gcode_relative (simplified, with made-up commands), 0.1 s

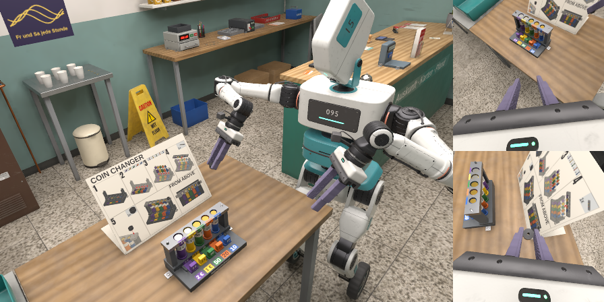R 487 -329 174, 56 -21 -80, -36 -93 -2, 27. L 528 128 246, 39 -43 -82, -75 -66 -1, 45. Base. Camera 1215 419 878, -63 -57 -53, -64 76 -6

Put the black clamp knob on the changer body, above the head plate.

T1 G91 G1 X12.8 Y18.9 Z2.9 A-0.2 B-0.2 C4.0 S0.3
